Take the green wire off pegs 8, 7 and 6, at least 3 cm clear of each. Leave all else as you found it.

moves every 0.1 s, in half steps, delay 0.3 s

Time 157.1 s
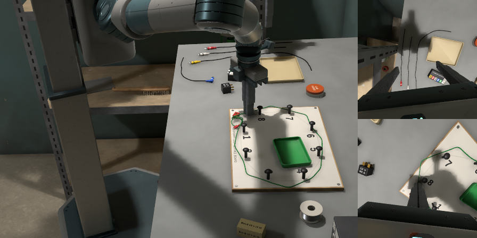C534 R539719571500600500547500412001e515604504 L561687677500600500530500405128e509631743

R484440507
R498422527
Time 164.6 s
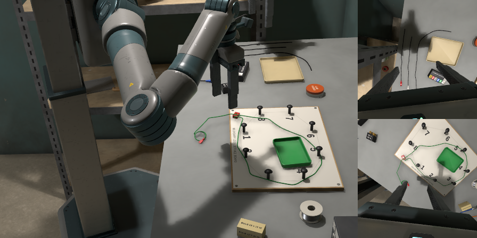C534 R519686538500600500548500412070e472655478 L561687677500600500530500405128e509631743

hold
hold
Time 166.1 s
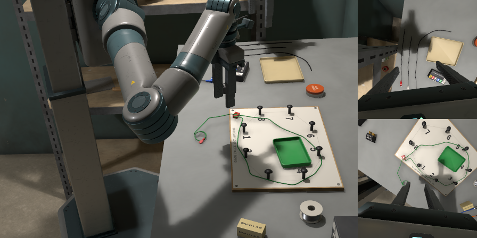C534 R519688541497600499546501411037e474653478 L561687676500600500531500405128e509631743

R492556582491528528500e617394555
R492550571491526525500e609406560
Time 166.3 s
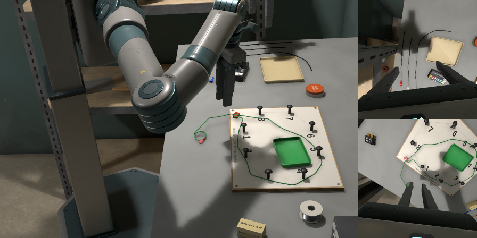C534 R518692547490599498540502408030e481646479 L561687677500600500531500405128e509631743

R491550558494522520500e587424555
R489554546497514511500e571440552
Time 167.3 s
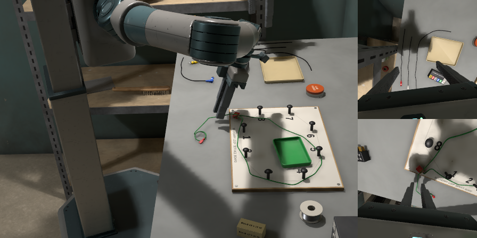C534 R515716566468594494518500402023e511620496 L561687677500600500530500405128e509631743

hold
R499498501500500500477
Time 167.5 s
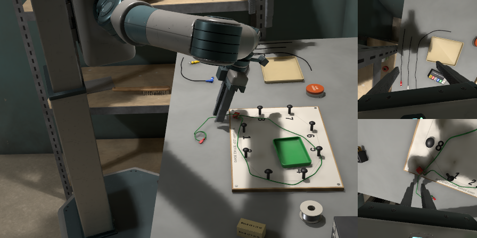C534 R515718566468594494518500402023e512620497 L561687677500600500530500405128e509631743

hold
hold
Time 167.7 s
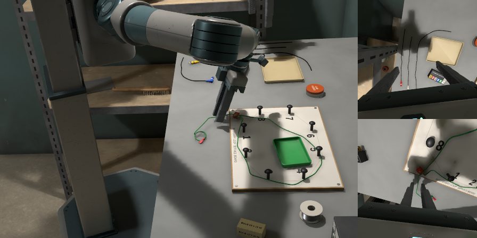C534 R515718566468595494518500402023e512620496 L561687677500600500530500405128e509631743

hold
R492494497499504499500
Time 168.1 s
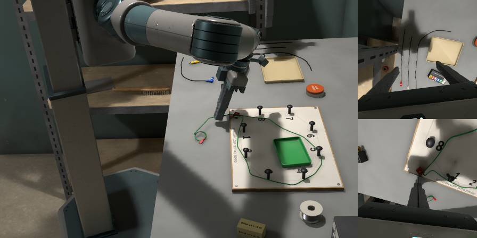C534 R515718566468595494518500402001e512620497 L561687677500600500531500405128e509631743

R457492480500522500500
R457504480500524503500
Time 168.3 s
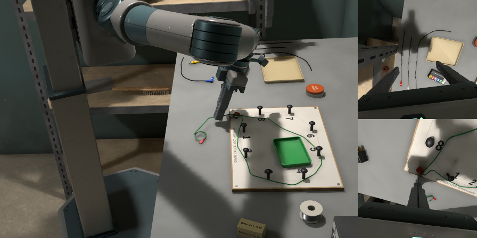C534 R514718566468595494517500402001e511620496 L561687677500600500531500405128e509631743

R458514482499522501500
R468516486499518501500
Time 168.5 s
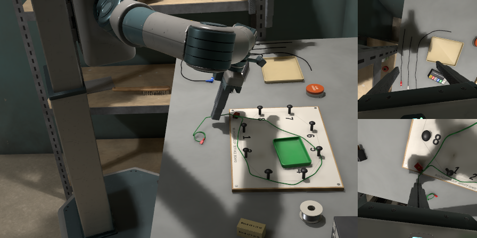C534 R512717565468595496512500401001e508622493 L561687677500600500530500405128e509631743

R479512492
hold
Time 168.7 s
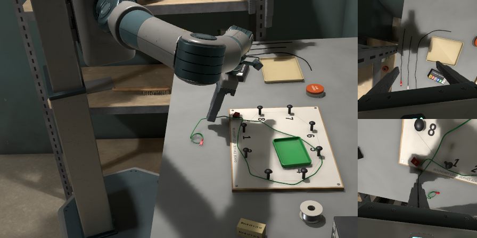C534 R508718563467594499505500400001e502627489 L561687676500600500530500405128e509631743

R496500501
hold
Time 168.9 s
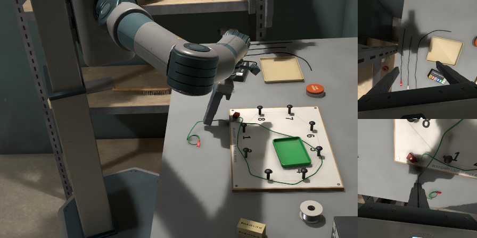C534 R506719561467594500500500400001e498631486 L561687677500600500530500405128e509631743

hold
hold
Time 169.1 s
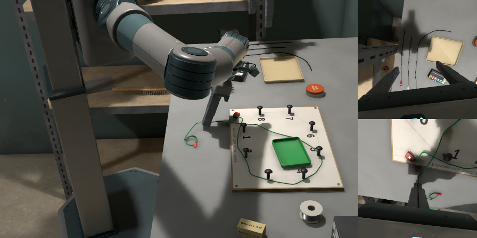C534 R505720561467594500499500400001e496633486 L561687677500600500531500405128e509631743

hold
R497498500500500500525
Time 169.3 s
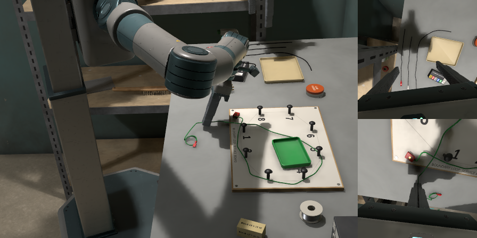C534 R505720561467594500499500400001e497632486 L561687677500600500531500405128e509631743

hold
hold
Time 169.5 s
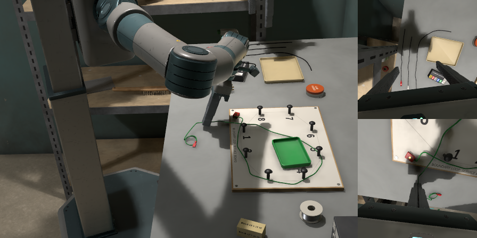C534 R505720561467594500499500400001e497632486 L561687677500600500531500405128e509631743

hold
R499488501
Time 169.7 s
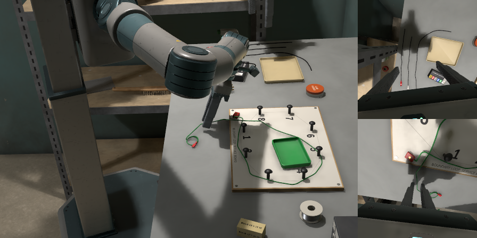C534 R505720561467594500499500400026e497632486 L561687677500600500530500405128e509631743

R501466501
R506440497500500500504
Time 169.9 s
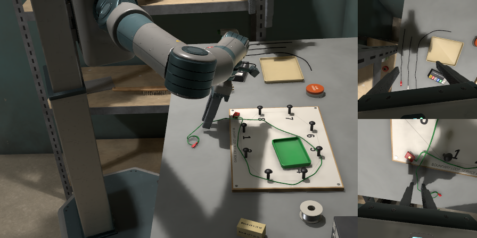C534 R505720561467594500499500400026e497632486 L561687677500600500530500405128e509631743

R510418490
R515412478500500494511
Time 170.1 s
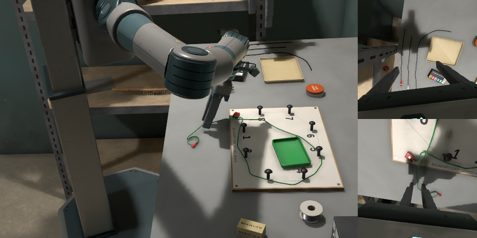C534 R505719561467594500499500400026e496632486 L561687677500600500530500405128e509631743

R519418465500500486500
R526426451499500476513
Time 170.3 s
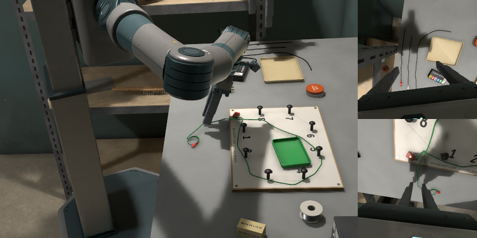C534 R506714561467594500499500400030e495633485 L561687677500600500530500405128e509631743

R530428436498500469500e435600484
R536428425497500467511e440590488
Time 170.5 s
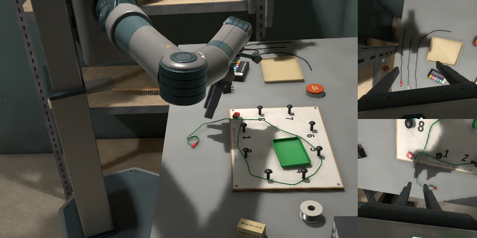C534 R508707559468595501499500400040e492635484 L561687677500600500530500405128e509631743

R538428421497500467500e446568493
R536434425495500469506e451536491
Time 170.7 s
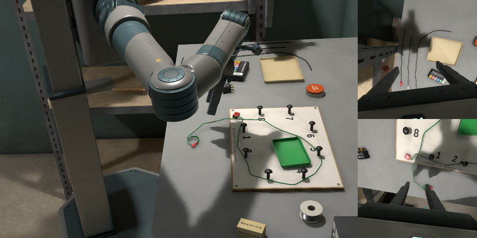C534 R510701555475597501499501400053e487643481 L561687677500600500530500405128e509631743

R529444437497500473500e455510490
R520458454496500481500e466492490
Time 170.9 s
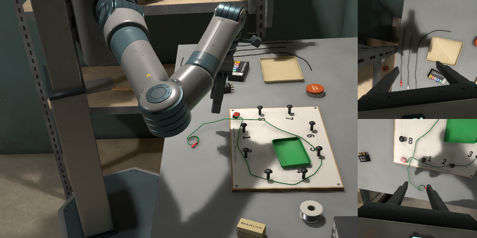C534 R513695549485599501499501400064e481652480 L561687676500600500530500405128e509631743

Re483490494
R503488489
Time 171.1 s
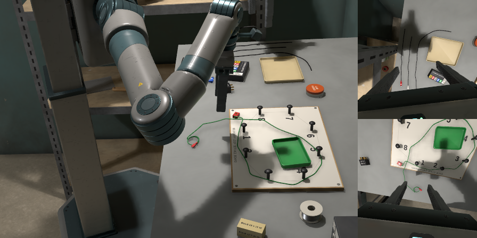C534 R517690543494600501499501400070e477656480 L561687677500600500531500405128e509631743

hold
R499498499499500499500
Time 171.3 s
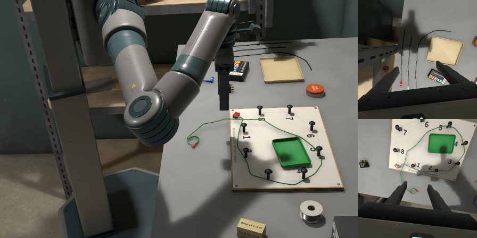C534 R518687539499600501499501400070e473657479 L561687677500600500531500405128e509631743

R497498500
hold
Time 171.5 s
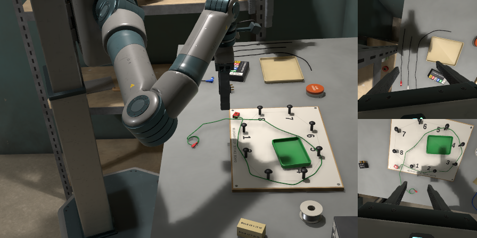C534 R519686539500600500499500400070e473656478 L561687677500600500531500405128e509631743

hold
hold
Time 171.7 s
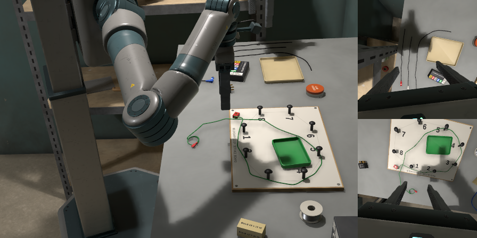C534 R519686538500600500499500400070e473656478 L561687677500600500531500405128e509631743

R497498503
hold
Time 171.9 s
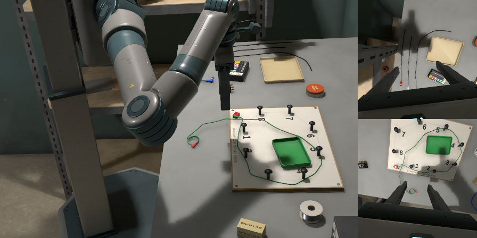C534 R519686538500600500499500400070e472656478 L561687677500600500530500405128e509631743

hold
R497498503
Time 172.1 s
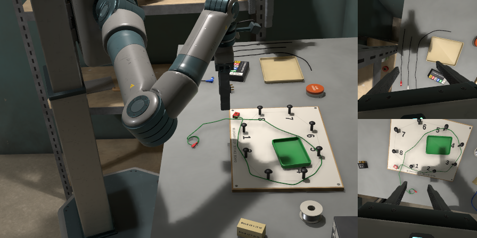C534 R519686538500600500499500400070e472656478 L561687677500600500530500405128e509631743

hold
hold
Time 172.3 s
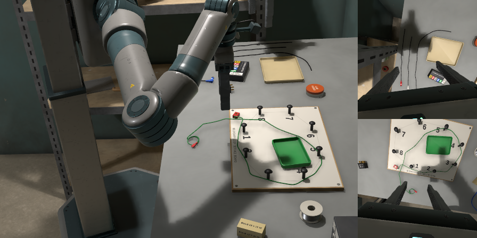C534 R519686538500600500499500400070e472656478 L561687677500600500530500405128e509631743

hold
hold
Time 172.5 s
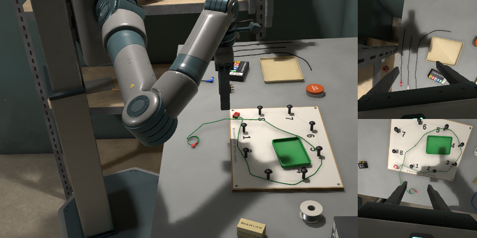C534 R519686539500600500499500400070e472656478 L561687677500600500530500405128e509631743

done
